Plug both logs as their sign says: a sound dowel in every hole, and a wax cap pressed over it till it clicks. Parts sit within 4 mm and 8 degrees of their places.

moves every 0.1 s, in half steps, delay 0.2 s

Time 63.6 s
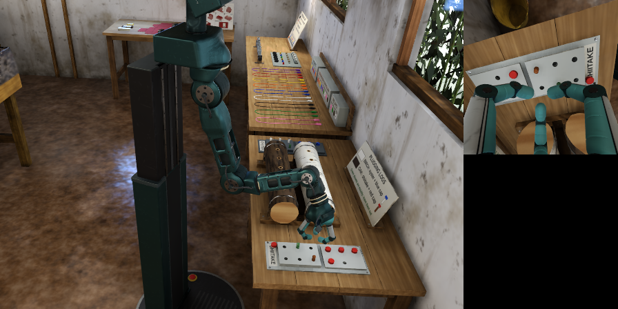C531 R581743511499600501431499573025t500479636i518510636m482510636e508700542

R502550498
R500536500
R500530502500500500500
R498520502
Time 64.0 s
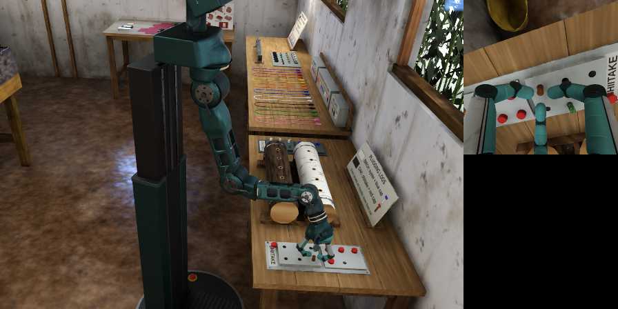C531 R582758507500600500433500574025t500479636i518510636m482510636e508700541

hold
R500502500
hold
hold
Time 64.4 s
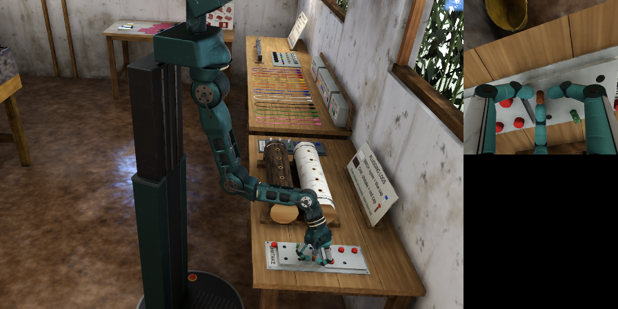C531 R582762507500600500433500574025t500479636i518510636m482510636e507700541

Rt500501500
Rt500505500i496498500m504498500
R502498498
Rt500504500i496498500m504498500
Rt500504500i496498500m504498500
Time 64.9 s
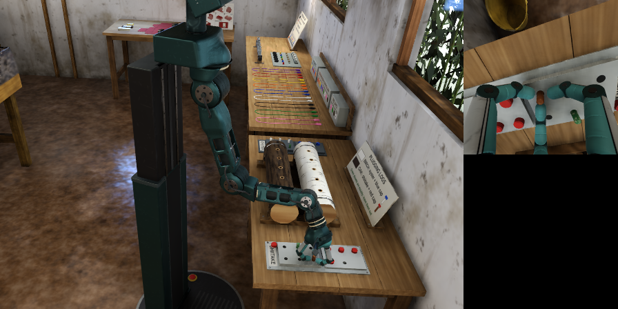C531 R582762507500600500433500574021t500482636i516509636m484509636e508700541

Ri496498500m504498500
Rt500503500i496498500m504498500
Rt500504500i496497500m504497500
Rt500499500i499500499m501500499
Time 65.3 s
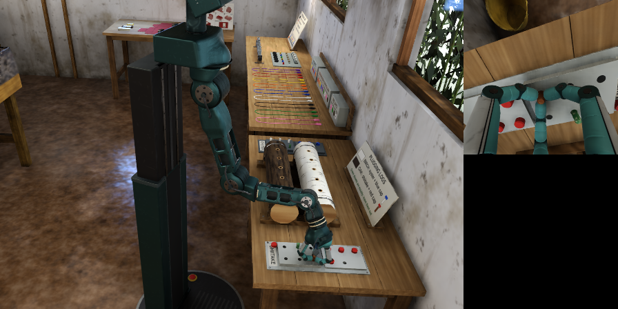C531 R582762507500600500433500574011t500486636i512507637m488507637e508700541

Rt500501499i496498497m504498497
R500498500t500504496i493496494m507496494
R500482500t500506496i492495494m508495494
R500458500
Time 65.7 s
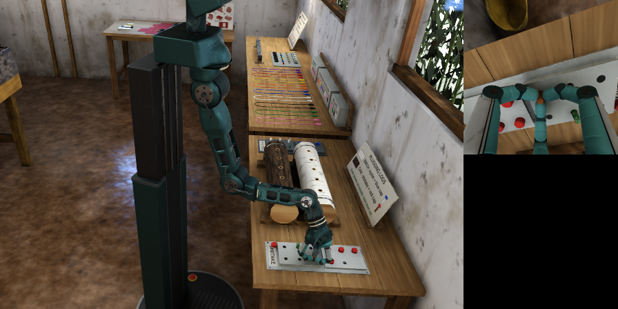C531 R582762507500600500433500574009t500487636i511506636m489506636e508700541

R498430504
R498410508500498500500
R493402520500494500500
R489402536500492502500
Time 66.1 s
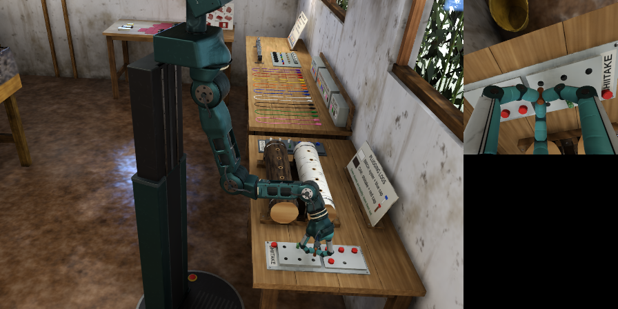C531 R582751508500600500433500574007t500488635i510506636m490506636e508700541

R485414556500488502500
R480428574500482502500
R474448587502478502500
R472464595502474500500
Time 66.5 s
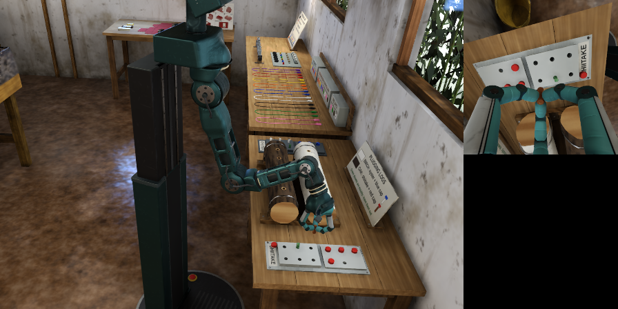C531 R579731517501600499428501569007t500488635i510506636m490506636e508700543

R471478601500472500500
R469488603500470502500
R469496605502468502500
R471500603502466502500
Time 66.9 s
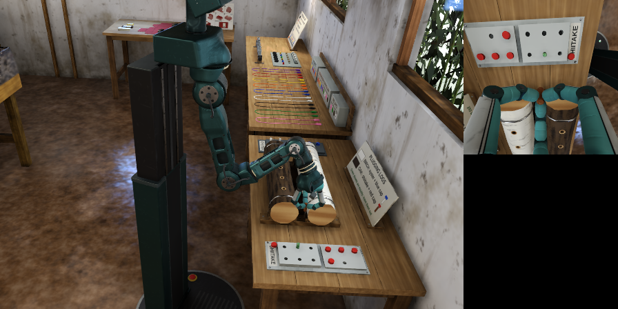C531 R573724537501600499416501554007t500488635i510506636m490506636e503702548

R471502603502464500500
R471502603502464500500
R471504599502464500500
R474506591502466500500
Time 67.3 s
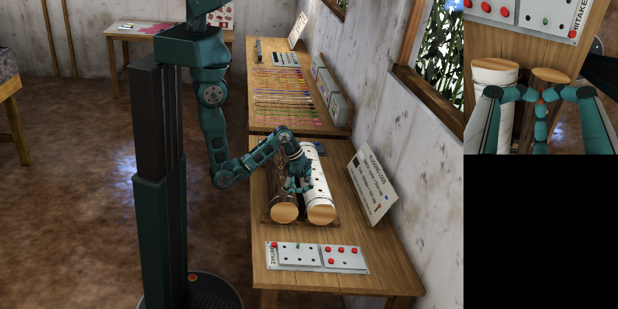C531 R566723560500600499405501530007t500488635i510506636m490506636e497703552

R480514568502476502500
R489518542502486502500
R496512518502492500500
R498504504
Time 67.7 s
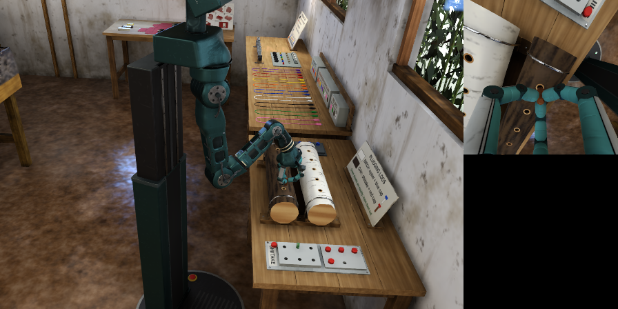C531 R561725577500600499400500510007t500488635i510506636m490506636e494703554

R500500500
hold
hold
hold
hold
